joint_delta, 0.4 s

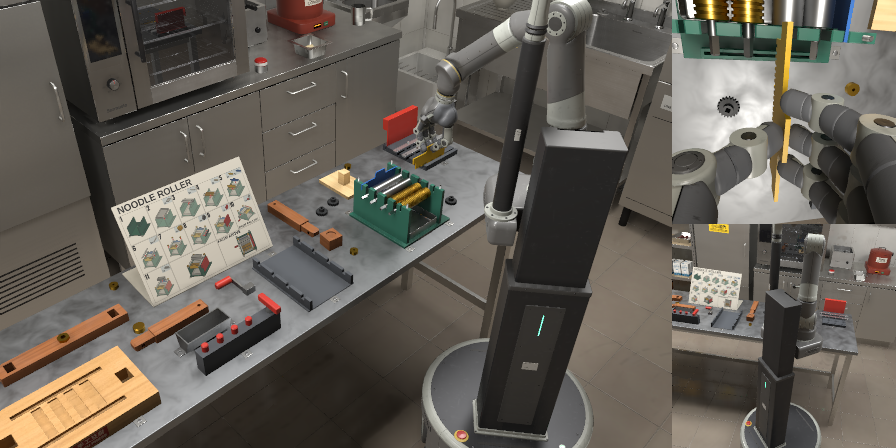R joints -58 5 -5 127 -12 44 -11, 332 347 1078, 12 13 -98, 61 77 17, 0, tips 0 -12 175, 30 6 176, 0 11 178, -30 6 176. Torso joints 815. Base. Camera -1558 430 2115, 80 10 -59, 13 -99 1

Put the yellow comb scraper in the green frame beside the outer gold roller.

R428442575555452509673501t500507497i500499500m500492497r500499499 B500500500
